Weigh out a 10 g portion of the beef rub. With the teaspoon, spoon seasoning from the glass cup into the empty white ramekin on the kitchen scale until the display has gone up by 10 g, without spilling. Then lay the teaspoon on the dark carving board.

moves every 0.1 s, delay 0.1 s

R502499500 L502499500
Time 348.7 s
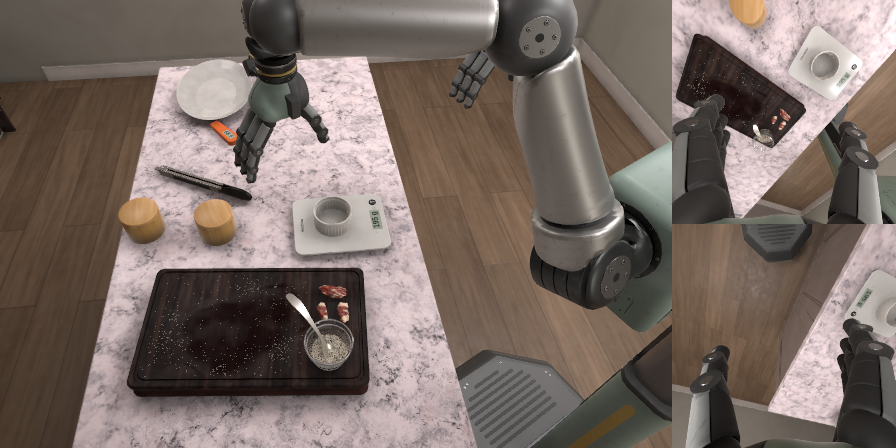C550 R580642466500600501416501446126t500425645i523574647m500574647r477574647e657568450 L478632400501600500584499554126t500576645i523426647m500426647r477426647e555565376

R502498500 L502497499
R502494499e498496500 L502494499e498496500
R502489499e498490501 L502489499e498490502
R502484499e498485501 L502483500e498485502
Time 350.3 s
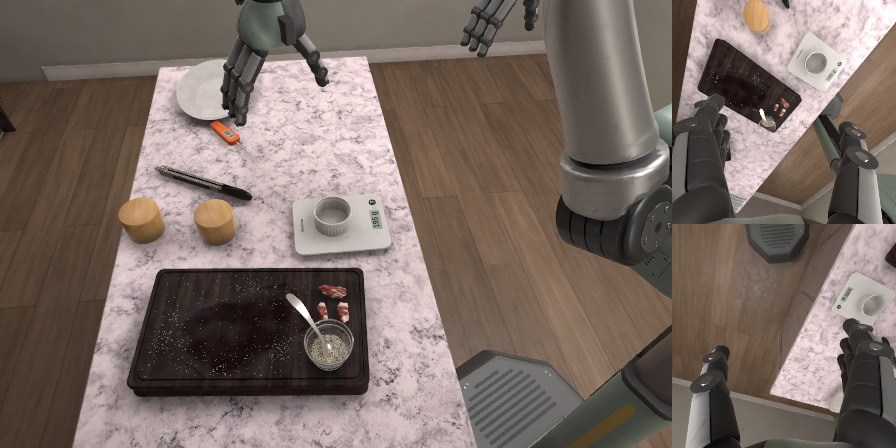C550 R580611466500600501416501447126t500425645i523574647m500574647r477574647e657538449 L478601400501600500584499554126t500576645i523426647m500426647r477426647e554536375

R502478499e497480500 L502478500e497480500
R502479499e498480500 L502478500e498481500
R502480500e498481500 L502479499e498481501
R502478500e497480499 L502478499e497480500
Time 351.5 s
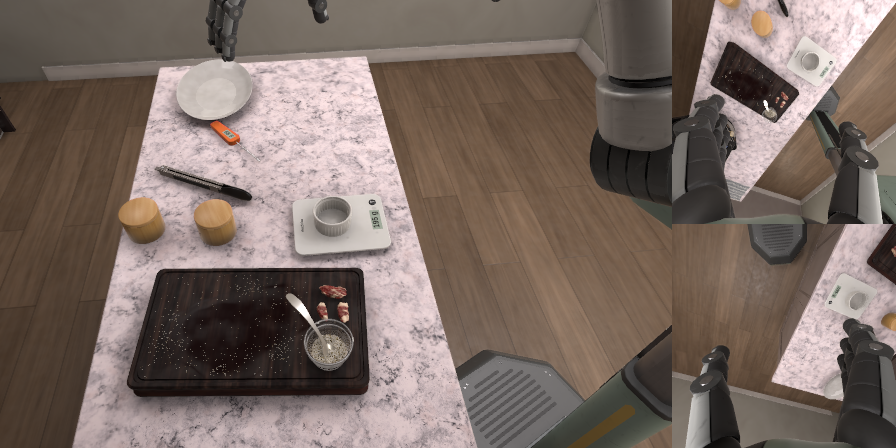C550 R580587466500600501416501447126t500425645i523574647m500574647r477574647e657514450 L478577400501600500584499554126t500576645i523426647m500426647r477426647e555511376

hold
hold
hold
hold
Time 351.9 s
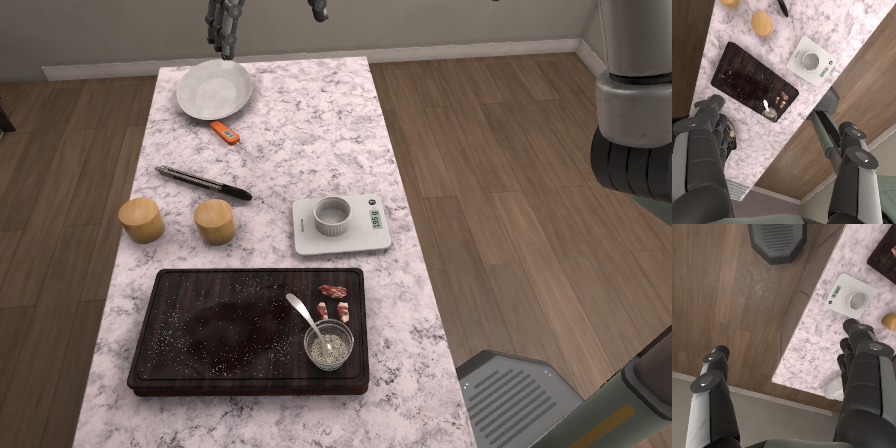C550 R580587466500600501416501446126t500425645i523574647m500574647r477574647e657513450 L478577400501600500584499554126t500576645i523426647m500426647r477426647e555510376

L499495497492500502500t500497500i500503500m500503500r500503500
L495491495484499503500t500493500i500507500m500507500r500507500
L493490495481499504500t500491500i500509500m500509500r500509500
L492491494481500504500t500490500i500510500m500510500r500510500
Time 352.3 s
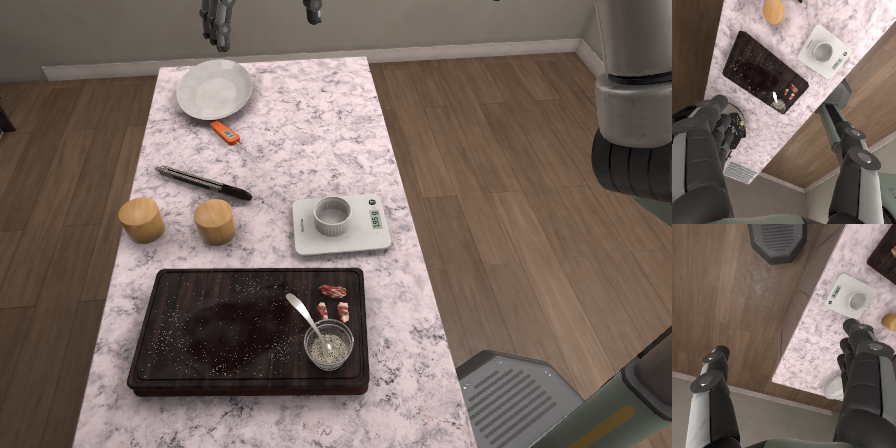C550 R580587466500600501416501447126t500425645i523574647m500574647r477574647e657513450 L475574398497598482583512554118t500569645i523433647m500433647r477433647e553513381

L492492493481500504500t500490500i500510500m500510500r500510500
L493492492481500504500t500492500i500511500m500511500r500511500
L494492492481501505500t500494500i500511500m500511500r500511500
L494492492481502505500t500494500i500511500m500511500r500511500
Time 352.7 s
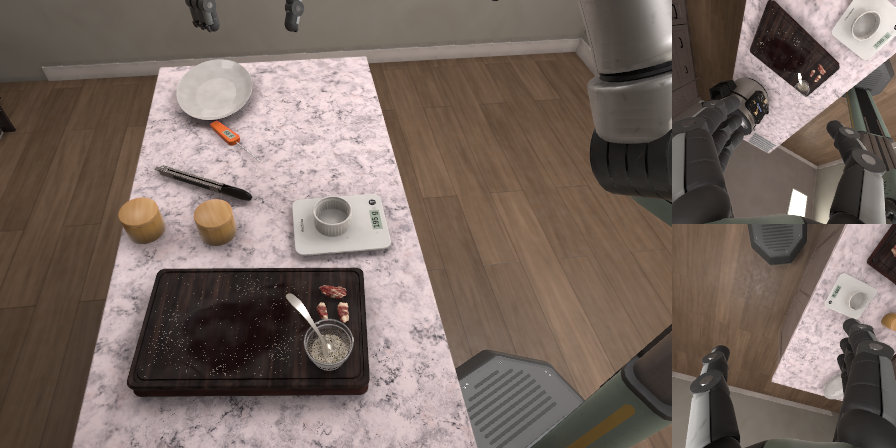C550 R580587466500600501416501446126t500425645i523574647m500574647r477574647e657513450 L471571395492590458582530548098t500560646i523444647m500444647r477444647e552517388

L493493492481502504500t500493500i500504500m500504500r500504500
L492495492482502505500t500492499i500504500m500504500r500504500
L492497491482503505500t500492499i500503500m500503500r500503500e503529535
L492497490481503505500t500497500i500504500m500504500r500504500e506534538
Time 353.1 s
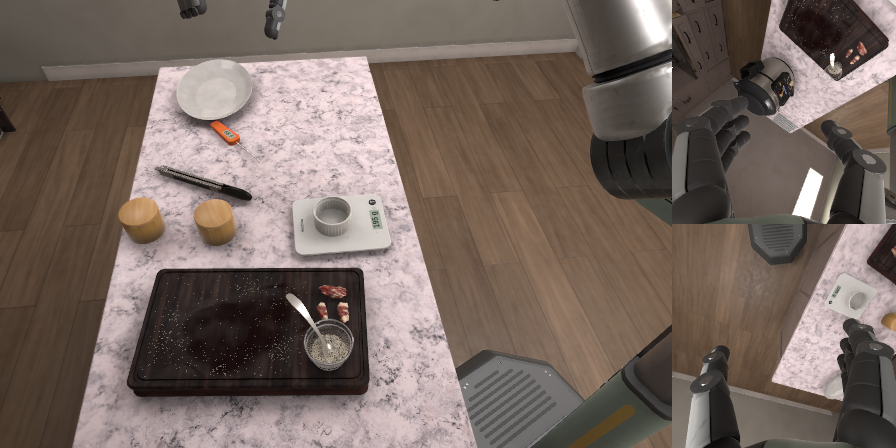C550 R580587466500600501416501447126t500425645i523574647m500574647r477574647e657513450 L467569391485574435581547535083t500553645i523452647m500452647r477452647e552525400

L493498489482504506500t500502500i500501500m500501500r500501500e507541540
L493500487483505507500t500499500e507551541
L493503486483505507500t500497500i500501500m500501500r500501500e506563540
L492505484484506508500t500487500i500506500m500506500r500506500e507572536
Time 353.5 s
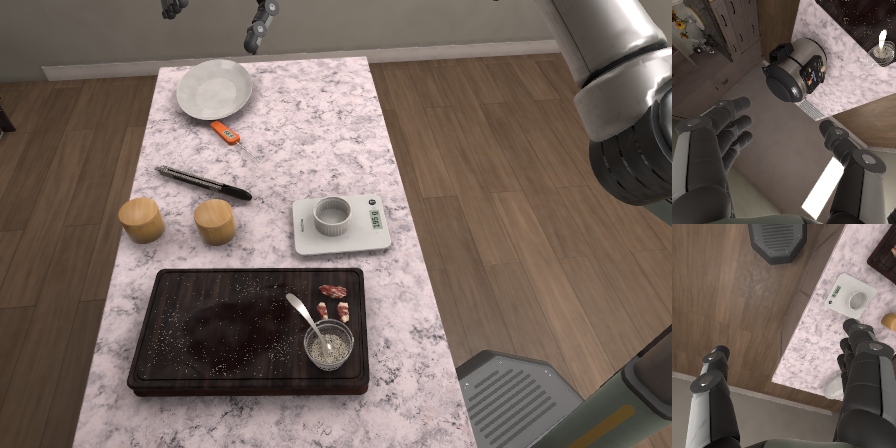C550 R580587466500600501416501446126t500425645i523574647m500574647r477574647e657513450 L462569385473550418577562513079t500551645i523454647m500454647r477454647e556550421

L492509482485507510500t500498500i500500499m500500499r500500499e507580530
L492513481486509511500t500500499i500498500m500498500r500498500
L493517480488510512500t500503500i500497500m500497500r500497500
L495522479490510514500e509584501
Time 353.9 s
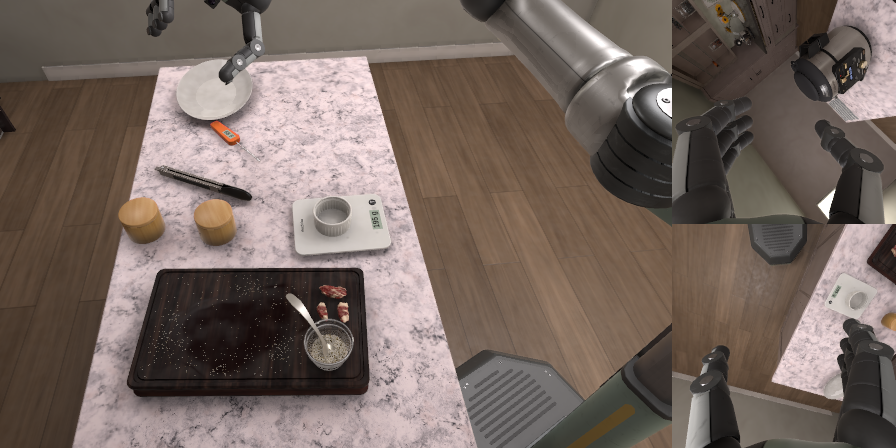C550 R580587466500600501416501446126t500425645i523574647m500574647r477574647e657513450 L457574377456528414567574490075t500547645i523454647m500454647r477454647e560584431

L498529479493511515500e505588491
L499535480496511514500e508584482
L501541481498511515500e512581474
L505546483501511515500e515580464
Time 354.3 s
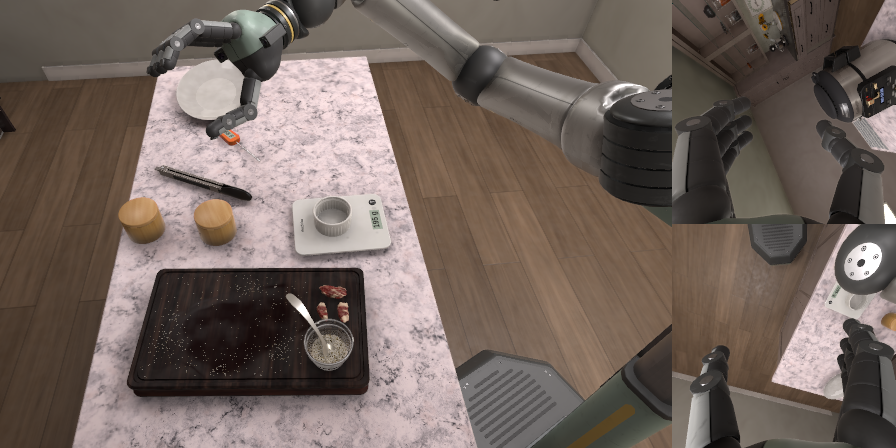C550 R580587466500600501416501446126t500425645i523574647m500574647r477574647e657514450 L456589369438510422545585474076t500548645i523454647m500454647r477454647e564622424

L509550487504511514500e518574457
L512552490506510513500e522567451
L514553493507509512500e523558448
L516554495509508511500e525549447
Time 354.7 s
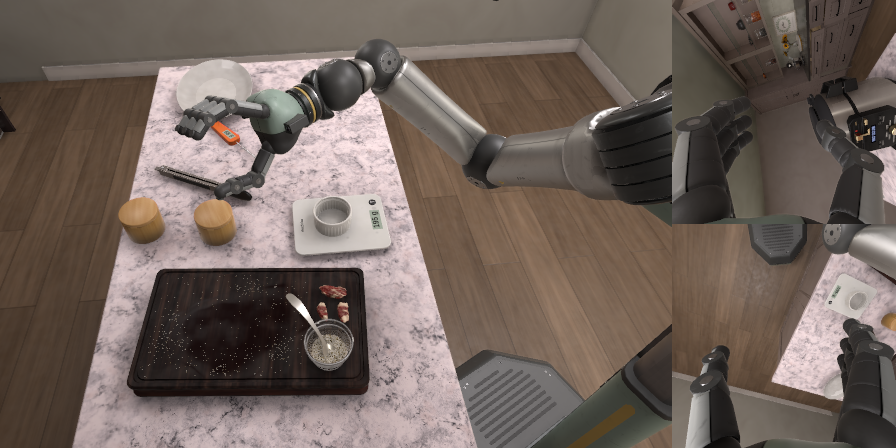C550 R580587466500600501416501446126t500425645i523574647m500574647r477574647e657513450 L459608366426502432525594476076t500548645i523454647m500454647r477454647e571645409

L517552498510507510500e527538451
R502499500 L518552499511506510500e525531450
L519551500511505510500e522525450
L519551501511504509500e522518456
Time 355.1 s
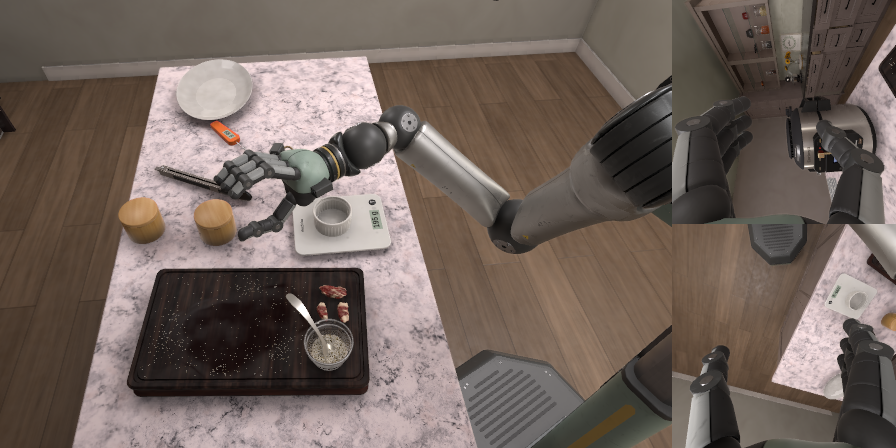C550 R580587466500600501416501446126t500425645i523574647m500574647r477574647e657513450 L465632365420500441508599488076t500548645i523454647m500454647r477454647e583664386

L520551502512504509500e522512464
L520551503513503509500e521509470
L520550504513503508500e517505476
L520549505513502508500e513503480
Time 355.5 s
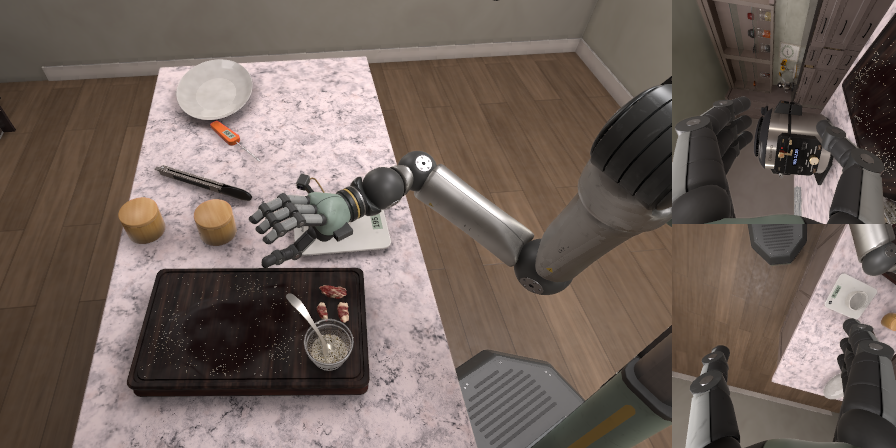C550 R580587466500600501416501446126t500425645i523574647m500574647r477574647e657513450 L474657367416499446494599509076t500548645i523454647m500454647r477454647e595671366

L518543504511501507500e508502485
L515534503509501505500e506501492
L508519502506501503500
hold
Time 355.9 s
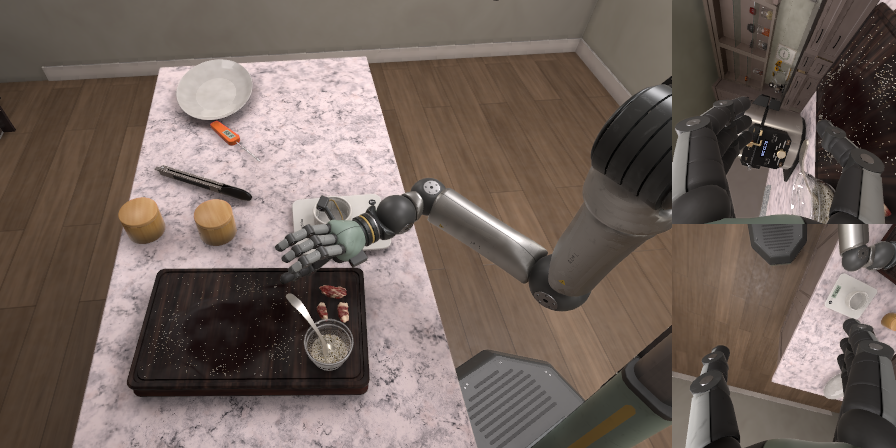C550 R580587466500600501416501446126t500425645i523574647m500574647r477574647e657513450 L480672369415500447486597521076t500548645i523454647m500454647r477454647e598671361

L501499499
hold
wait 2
L502498499
L503497499
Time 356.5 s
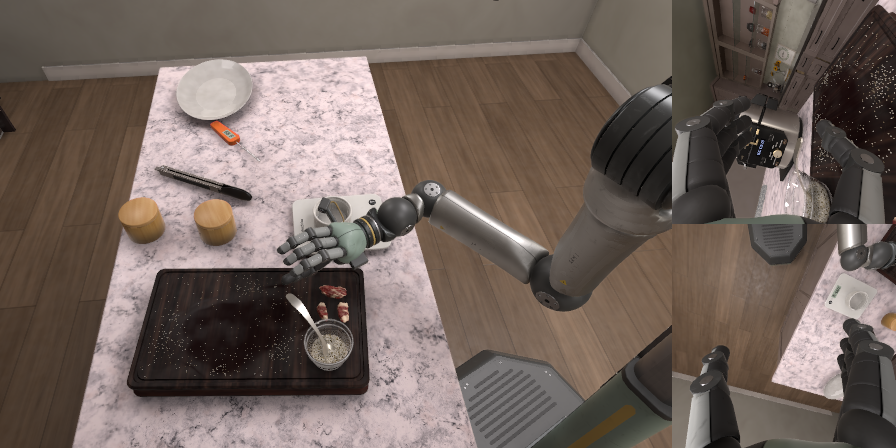C550 R580587466500600501416501446126t500425645i523574647m500574647r477574647e657513450 L480672369415500447486596522076t500548645i523454647m500454647r477454647e598671361

hold
hold
hold
L506506492t500496500i500503500m500503500r500503500
L511514485t500493500i500507500m500507500r500507500
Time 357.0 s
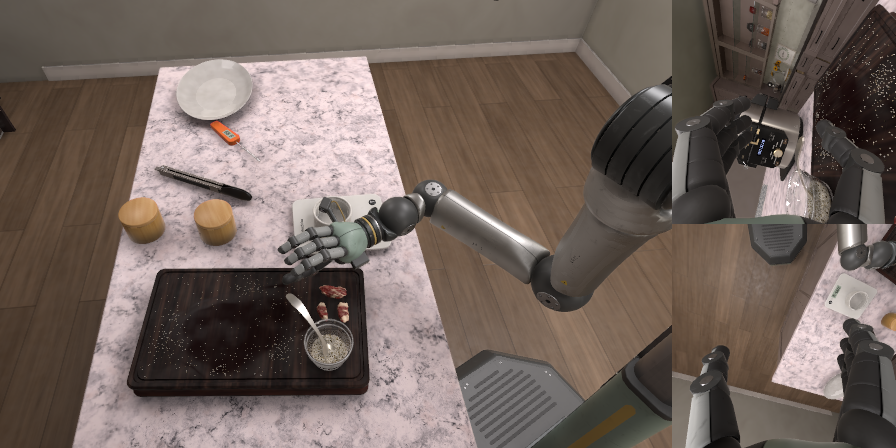C550 R580587466500600501416501447126t500425645i523574647m500574647r477574647e657513450 L481672368415500447486596523076t500548645i523454647m500454647r477454647e600671360

L512516482499499500500t500490500i500510500m500510500r500510500
L511514482t500489500i500511500m500511500r500511500
L508511483t500489500i500512500m500512500r500512500
L505508485t500489500i500512500m500512500r500512500
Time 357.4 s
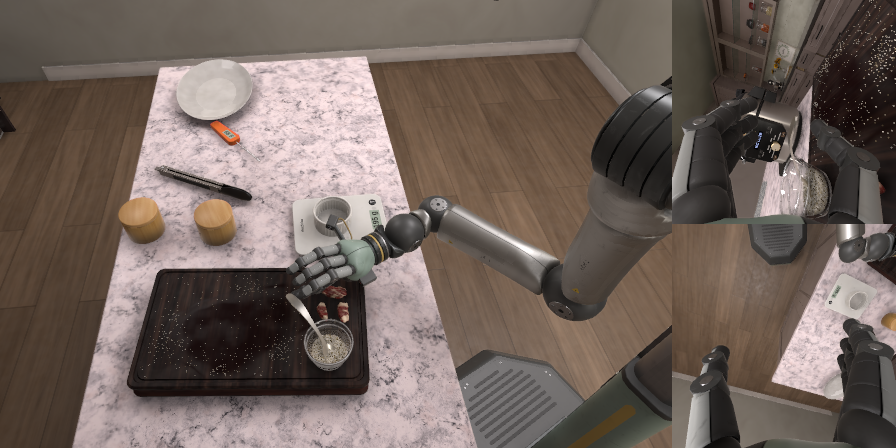C550 R580587466500600501416501446126t500425645i523574647m500574647r477574647e657513450 L485679361416499446486597521058t500539645i523463647m500463647r477463647e603671355

L503505488t500488500i500507500m500507500r500507500
L502502492t500492498i500503499m500504499r500504499
L502500496t500498500i500501500m500501500r500501500
Lt500498500i500503500m500503500r500503500
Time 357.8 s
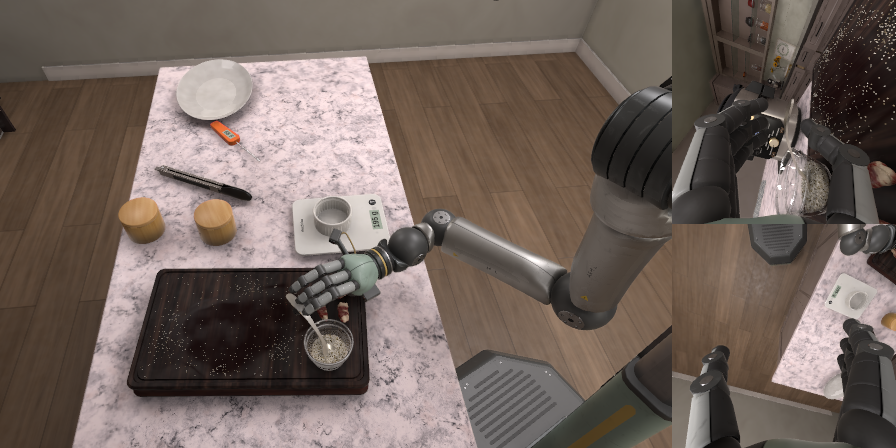C550 R580587466500600501416501447126t500425645i523574647m500574647r477574647e657513450 L486681356416499447486597521035t500527645i523474646m500474646r477474646e605671352

Lt500494499i500503500m500503500r500503500
Lt500484495i500507498m500507498r500507498
Lt500499500i500501500m500501500r500501500
hold
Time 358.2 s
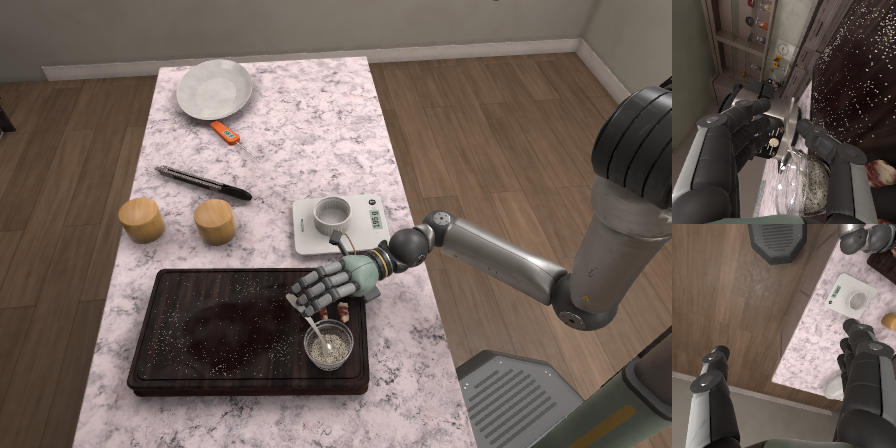C550 R580587466500600501416501446126t500425645i523574647m500574647r477574647e657513450 L486681356416500447486597521026t500521644i523477646m500477646r477478646e605671352

hold
hold
hold
L501500500501500500500
Lt500499500i500501500m500501500r500501500
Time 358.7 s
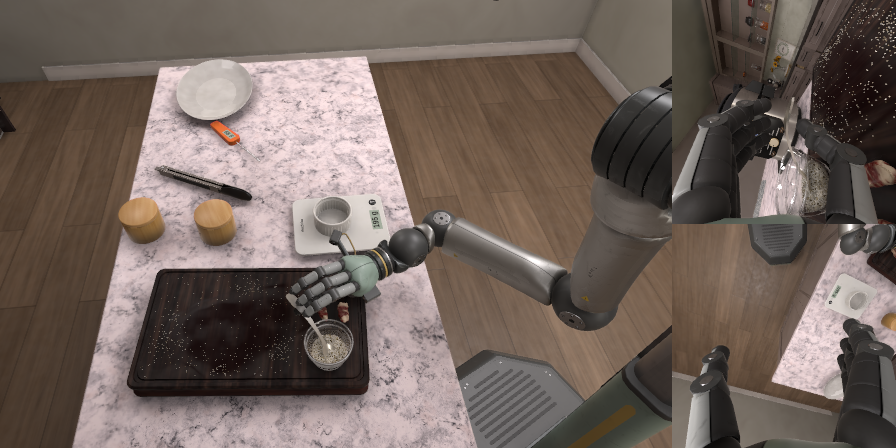C550 R580587466500600501416501446126t500425645i523574647m500574647r477574647e657513450 L486681356416500446486597522029t500524645i523477646m500477646r477477646e605671352

L501500500501500500500t500495500i500504500m500504500r500504500
hold
Lt500495500i500504500m500505500r500505500
Lt500495500i500504500m500504500r500505500
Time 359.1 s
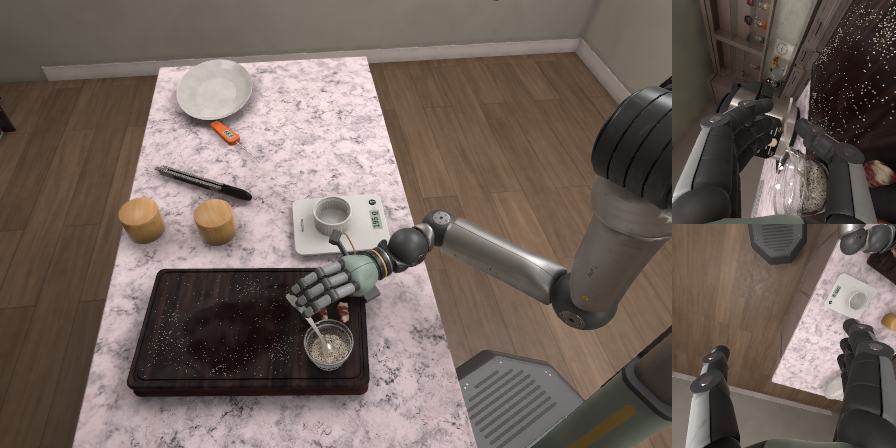C550 R580587466500600501416501447126t500425645i523574647m500574647r477574647e657513450 L486682356416500446486596523023t500521645i523480646m500480646r477480646e605671352

Lt500496500i500504500m500504500
Lt500496500i500504500m500505500r500505500
Lt500496500i500505500r500505500
Lt500496500m500505500r500505500
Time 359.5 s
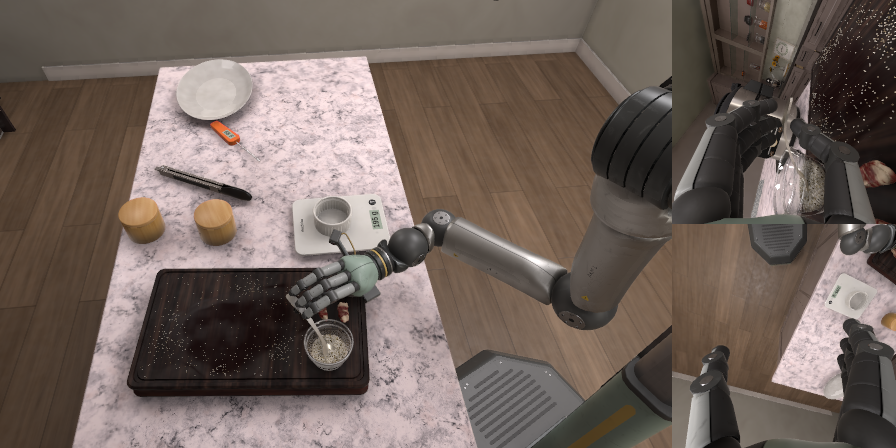C550 R580587466500600501416501447126t500425645i523574647m500574647r477574647e657513450 L486682356416500446486596523014t500516645i523484646m500485646r477485646e605671352

Lt500496500i500505500m500505500r500505500
Lt500496500i500505500m500505500r500505500
Lt500496500i500505500m500505500r500505500
Lt500495500i500505500m500505500r500505500
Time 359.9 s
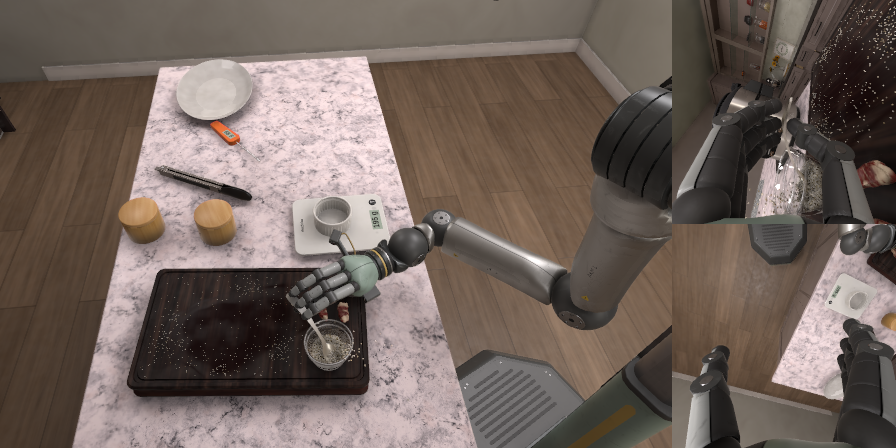C550 R580587466500600501416501447126t500425645i523574647m500574647r477574647e657513450 L486682356416500446486596523003t500512645i523490647m500491647r477492647e605671352

Lt500501500i500505500m500501500
Lt500498499i500500499m500502499r500500499
Lt500496498i500500499m500503498r500500499
hold
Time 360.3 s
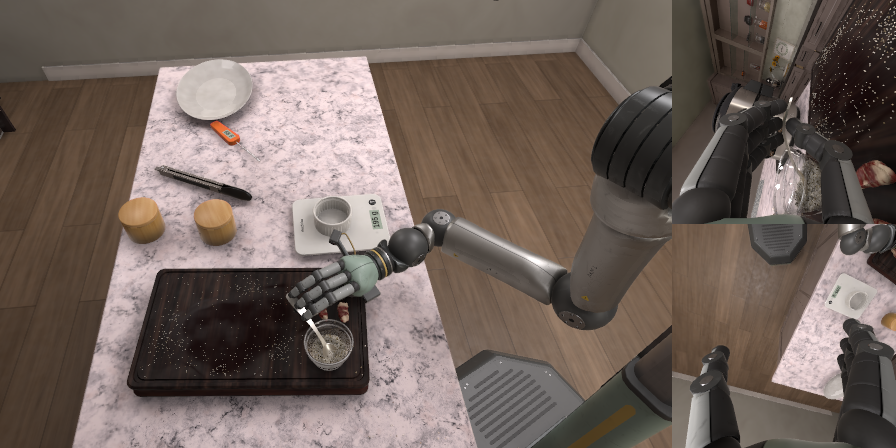C550 R580587466500600501416501446126t500425645i523574647m500574647r477574647e657513450 L486682356416500446486596523002t500511645i523494646m500492647r477495646e605671352

Lt500495498i500501500m500504499r500502500
hold
hold
Lm500504498
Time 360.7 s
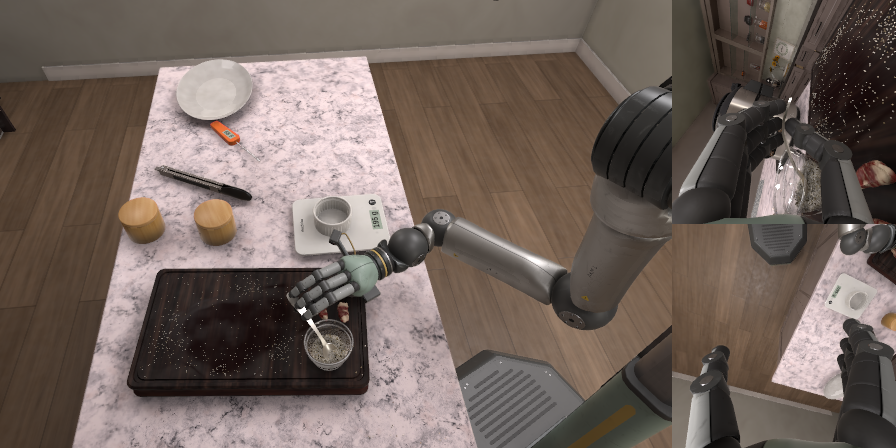C550 R580587466500600501416501446126t500425645i523574647m500574647r477574647e657513450 L486682356416500446486596523001t500510645i523494646m500492647r477495646e605671352

hold
hold
hold
hold
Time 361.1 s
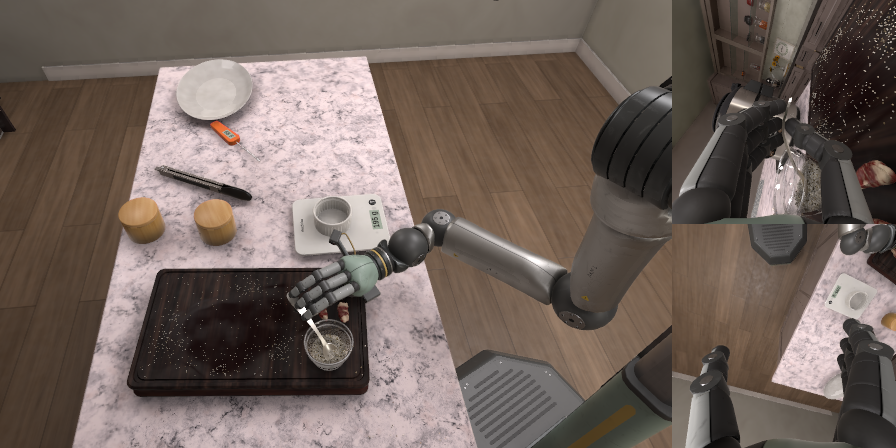C550 R580587466500600501416501447126t500425645i523574647m500574647r477574647e657513450 L486682356416500446486596523001t500510645i523494646m500492647r477495646e605671352

hold
hold
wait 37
Lt500497499i500502499r500502499
hold
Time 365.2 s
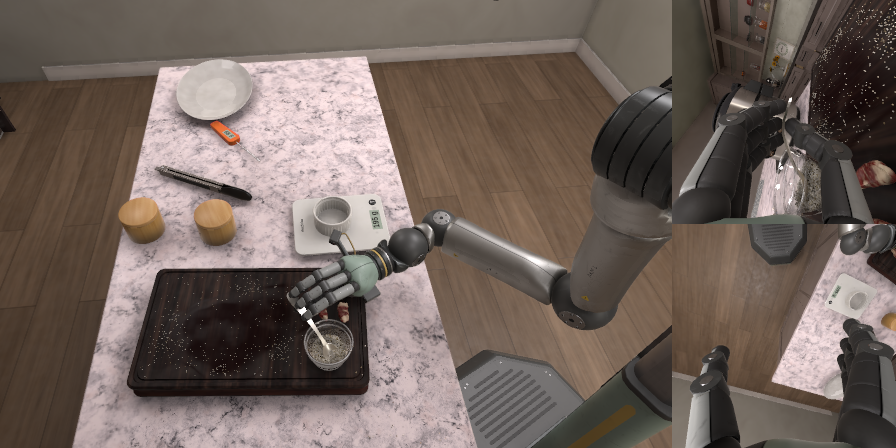C550 R580587466500600501416501447126t500425645i523574647m500574647r477574647e657513450 L486682356416500446486596523001t500510645i523494646m500492647r477495646e605671352

hold
hold
hold
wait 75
L504493501501501505500t500494498r500503498
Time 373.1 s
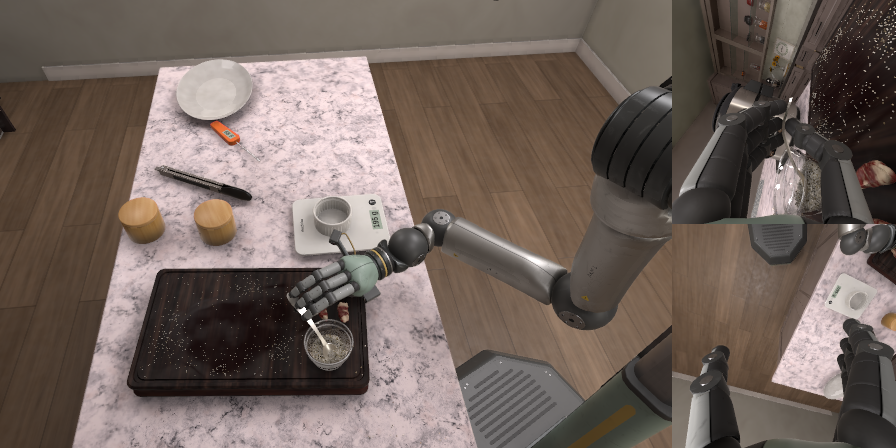C550 R580587466500600501416501447126t500425645i523574647m500574647r477574647e657513450 L486682356416500446486596523001t500510645i523494646m500492647r477495646e605671352

L507487502502501510500t500488495i500505498m500507497r500506497
L508485503504502512500t500482491i500509496m500511495r500509495e498501492
L507485502505502511500t500481490m500512495r500509495e497501491
L506486501506502509500i500510495e501500494
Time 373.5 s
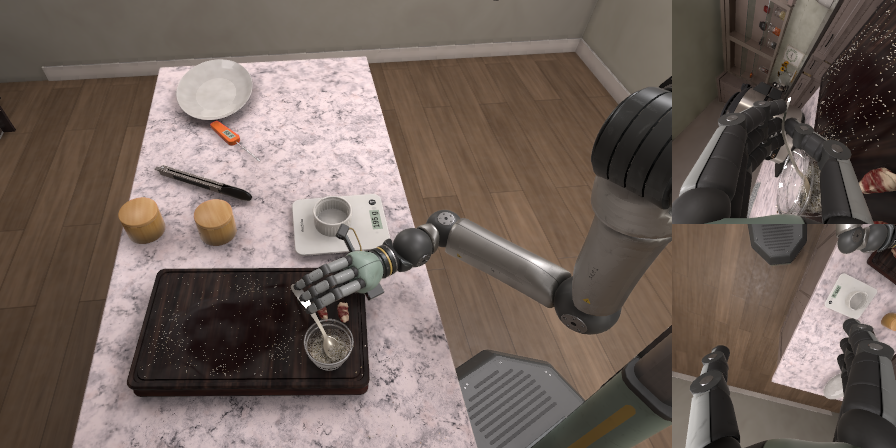C550 R580587466500600501416501447126t500425645i523574647m500574647r477574647e657514450 L488676358415490448472592528000t500509644i523494646m500492647r477497645e606671349

L505487501508503508500
L505488501509504507500
L505490501510505506500
L505491501510506506500
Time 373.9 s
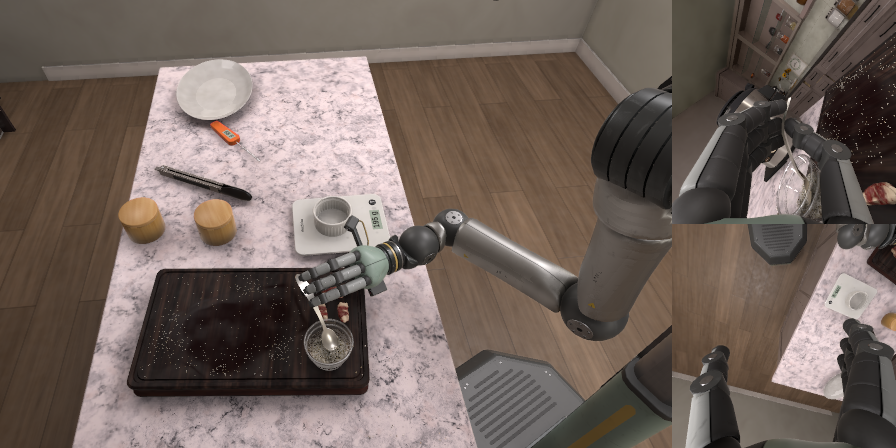C550 R580587466500600501416501447126t500425645i523574647m500574647r477574647e657514450 L490671358413488452465584542000t500509644i523494646m500492647r477497645e608670346

L504491501510506506500
hold
L502498500502501501500
L501499500
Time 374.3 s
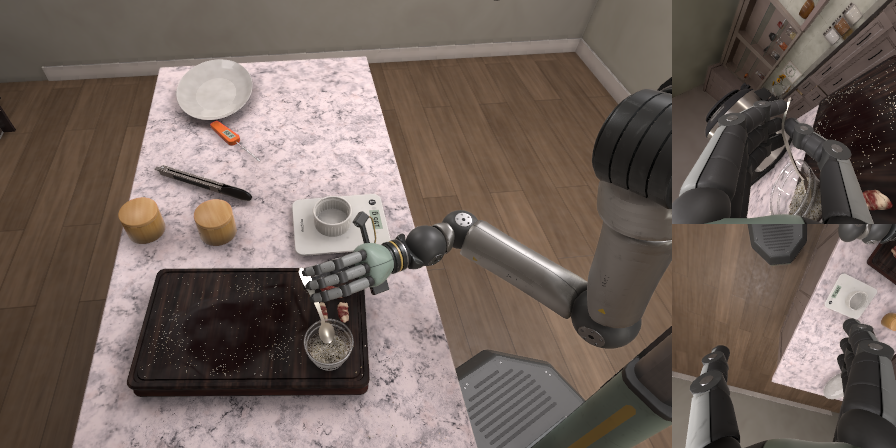C550 R580587466500600501416501446126t500425645i523574647m500574647r477574647e657514450 L491669359411488456464578551000t500509644i523494646m500492647r477497645e610670343

hold
hold
hold
hold
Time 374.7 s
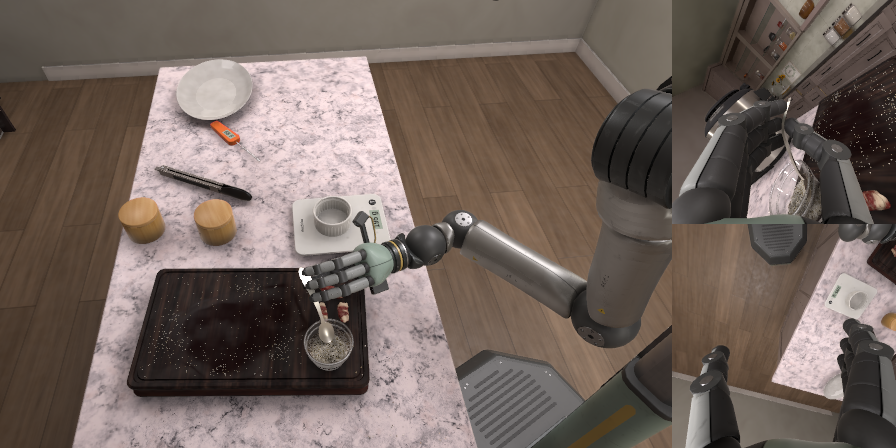C550 R580587466500600501416501446126t500425645i523574647m500574647r477574647e657514450 L491669359411488456464577552000t500509644i523494646m500492647r477497645e610670343

L501506499499500500500
L500512499498500499500
L500511499497500499500
L500508500496499498500
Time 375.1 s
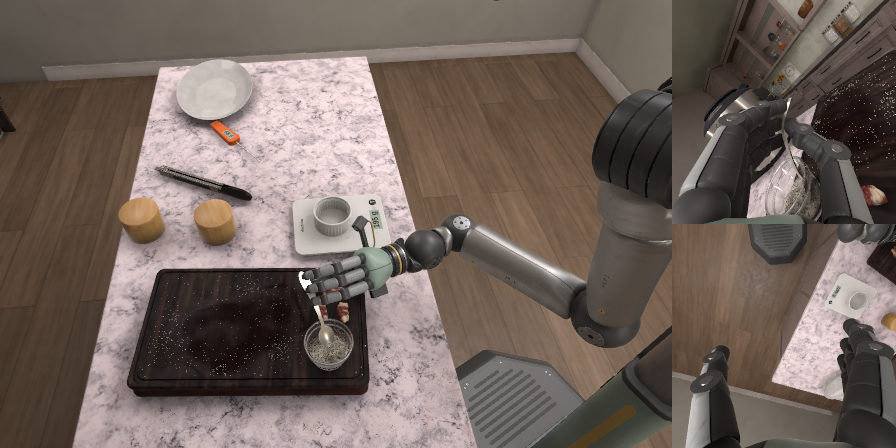C550 R580587466500600501416501446126t500425645i523574647m500574647r477574647e657514450 L490673359411488456464579550000t500508644i523495645m500492647r477497645e610670344

L501507501493499496500
L501507502491499495500
L501507501490498495500
L500506501490498495500
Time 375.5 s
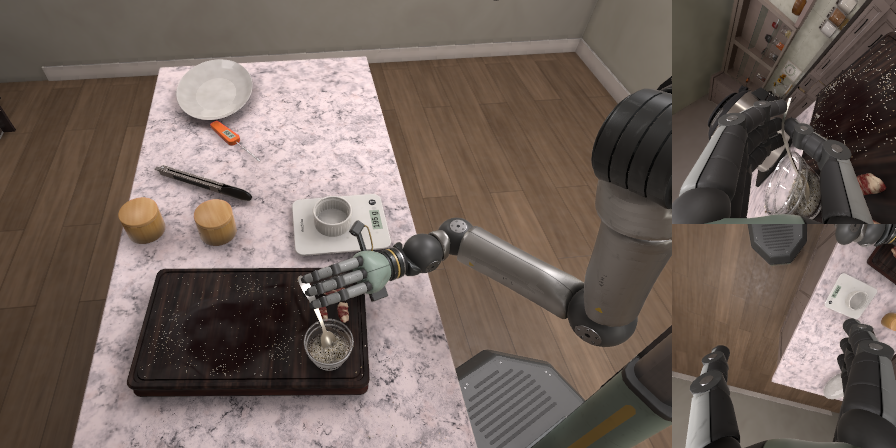C550 R580587466500600501416501447126t500425645i523574647m500574647r477574647e657514450 L490677359411488455469587538000t500508644i523495645m500492647r477497645e609670345

L501506500491499496500m500513495r500508497
L502505499492499496500
L503505498492499496500
L502505499492499496500
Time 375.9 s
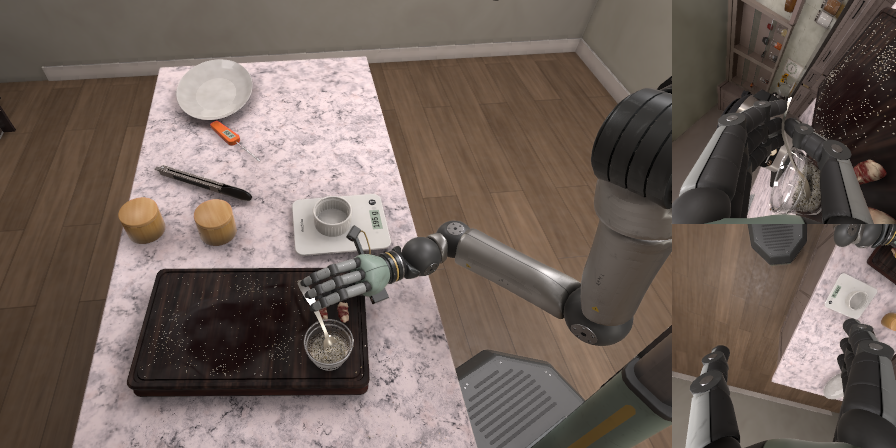C550 R580587466500600501416501446126t500425645i523574647m500574647r477574647e657514450 L490679360411488455473592527000t500509644i523495645m500492647r477497645e608670345

L501505500492499496500
L499505502490499495500
L498503503489498494500e498500507
L498501504488498494500e500500511
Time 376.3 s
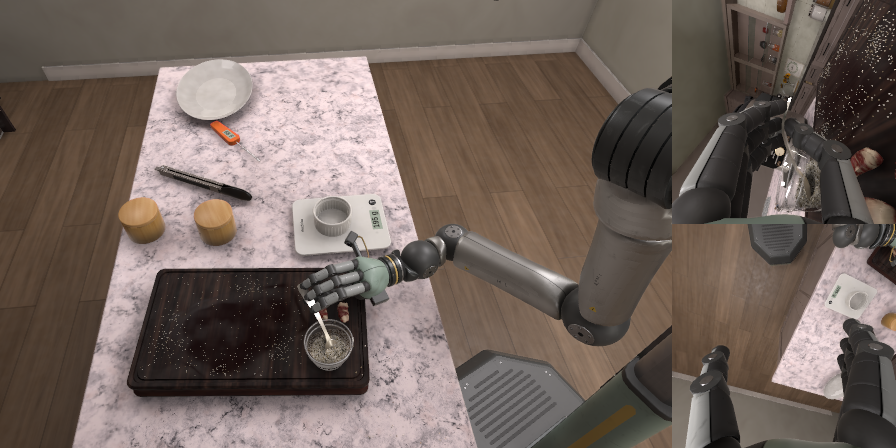C550 R580587466500600501416501447126t500425645i523574647m500574647r477574647e657514450 L489682360411488456481597511000t500509644i523495645m500492647r477497645e607671346

L498500505487498493500e498501509
L497501505486498493500
L496500505486498493500
L496500505486498493500
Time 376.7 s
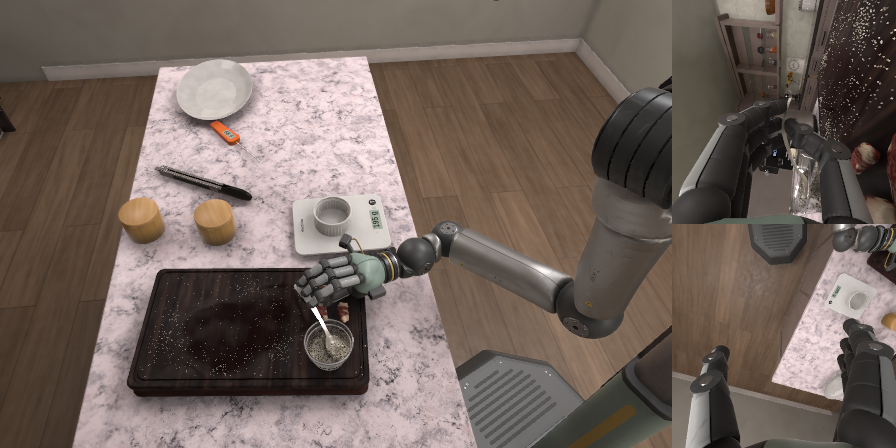C550 R580587466500600501416501446126t500425645i523574647m500574647r477574647e657514450 L488683362411487455490599493000t500509644i523495645m500492647r477497645e606671348

L496500505486498492500
L495499505486498492500e495500507
L495498504485498493500e499500509
L496498503484498492500e497500507
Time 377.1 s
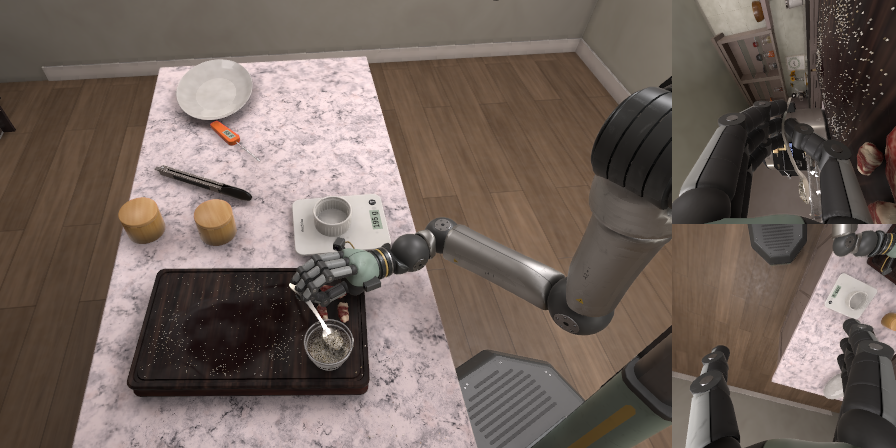C550 R580587466500600501416501447126t500425645i523574647m500574647r477574647e657514450 L485683365411488455501596472000t500509644i523495645m500492647r477497645e603671350

L496499501484498492500
L496498498485498492500
L498499498491499495500
hold
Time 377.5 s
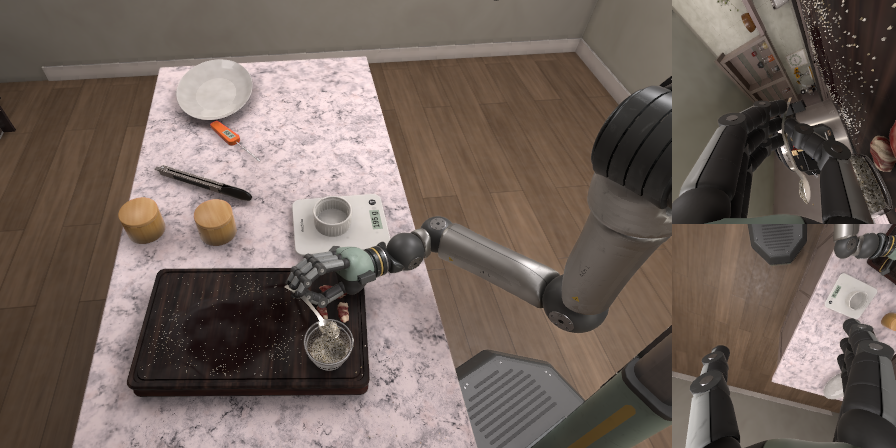C550 R580587466500600501416501447126t500425645i523574647m500574647r477574647e657513450 L483682365411488455513586451000t500509644i523495645m500492647r477497645e601671351

L501499499
hold
Lm500513493
hold
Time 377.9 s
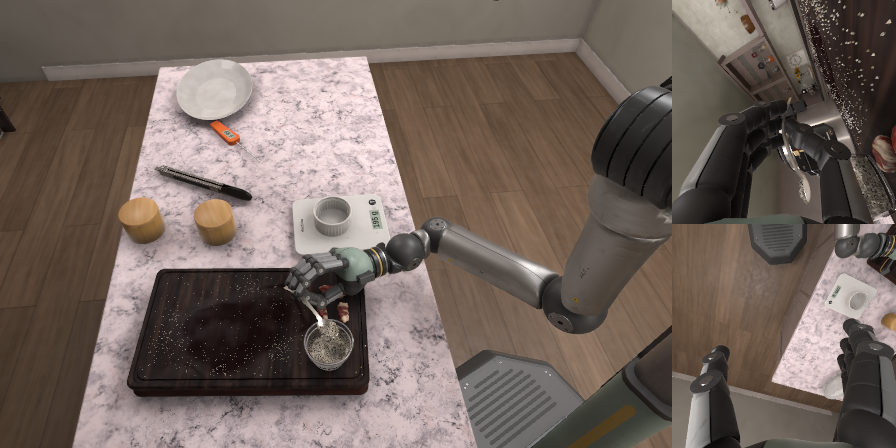C550 R580587466500600501416501447126t500425645i523574647m500574647r477574647e657513450 L483683365411488456513586450000t500509644i523495645m500493647r477497645e601672350

hold
L504491506499503500500
L506482513499506500500
L508480520500508500500
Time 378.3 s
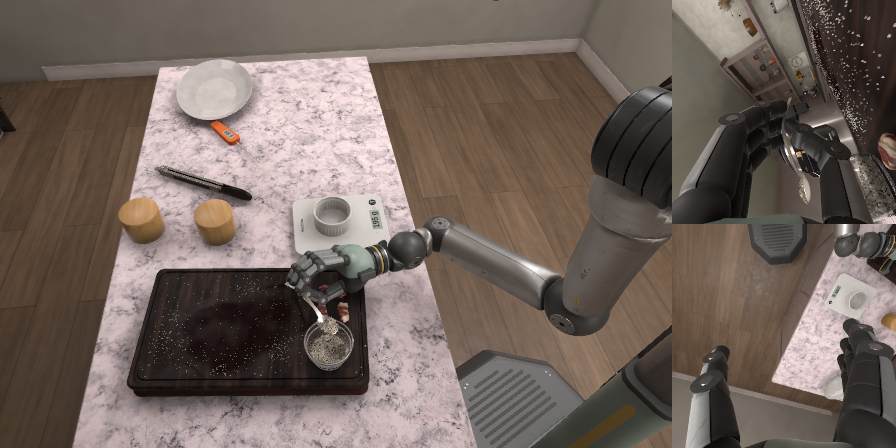C550 R580587466500600501416501446126t500425645i523574647m500574647r477574647e657513450 L484679367409488460511585449000t500509644i523495645m500492646r477497645e602671348

L511481526500510500500
L514483532500513501500
L516484538500516501500
L517486541500518501500
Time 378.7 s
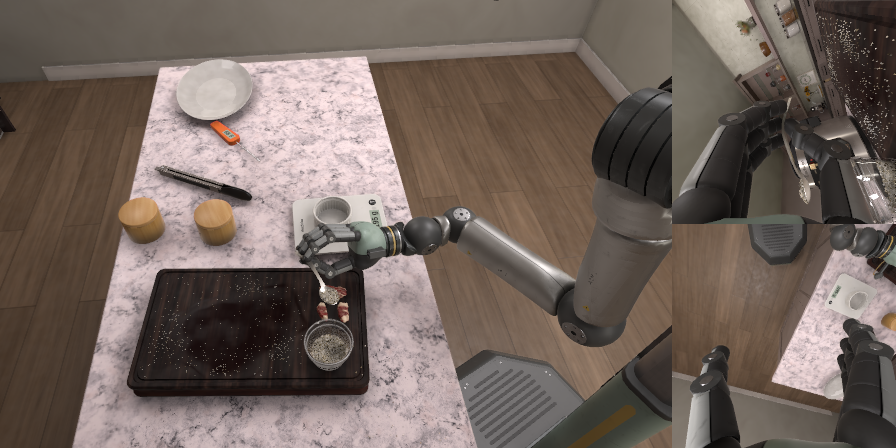C550 R580587466500600501416501447126t500425645i523574647m500574647r477574647e657513450 L489672382403488477501585448000t500509644i523495645m500492646r477497645e606670343

L518488541501519500500
L519489541501520500500
L519490541500520501500
L518492543500519501500
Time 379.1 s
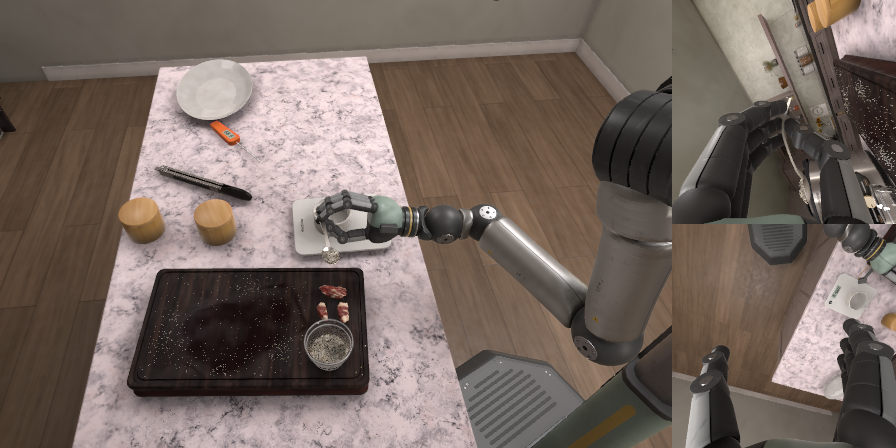C550 R580587466500600501416501446126t500425645i523574647m500574647r477574647e657513450 L497668401401488506487586450000t500509644i523495645m500492646r477497645e608669334

L517494547501518500500
L515497549502516500500
L513500550502514500500
L511504550503512499500
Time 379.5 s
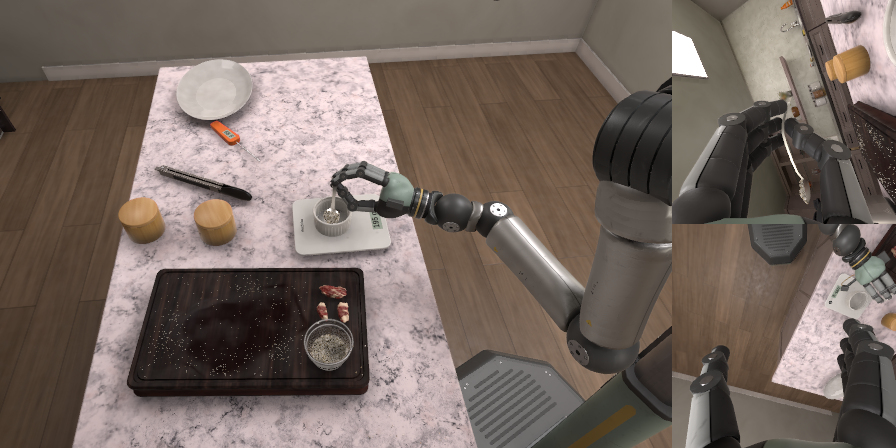C550 R580587466500600501416501446126t500425645i523574647m500574647r477574647e657514450 L503667423405488529476587457000t500509644i523495645m500492646r477497645e604670334

L510507551503511499500
L508509547504510499500
L508510542505509498500
L507512533505508497500
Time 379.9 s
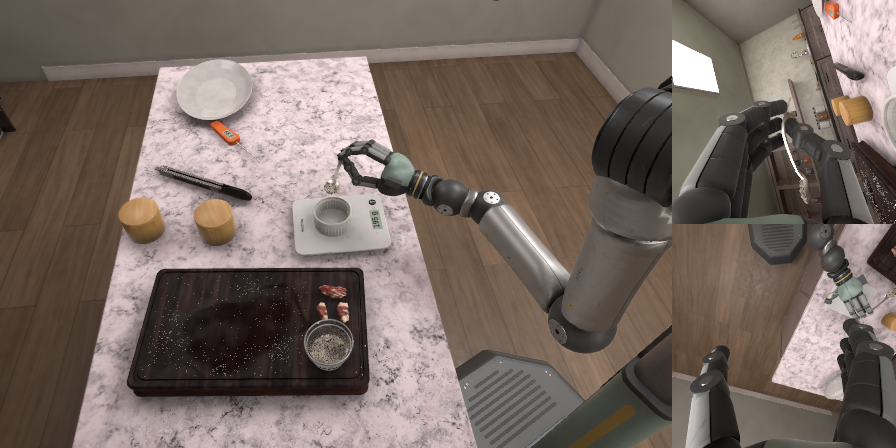C550 R580587466500600501416501446126t500425645i523574647m500574647r477574647e657513450 L507671444410487542472590467000t500509644i523495645m500492646r477497645e600671344

L506514525506507497500
L505516519507506496500
L504516514508505496500
L503510507505503497500
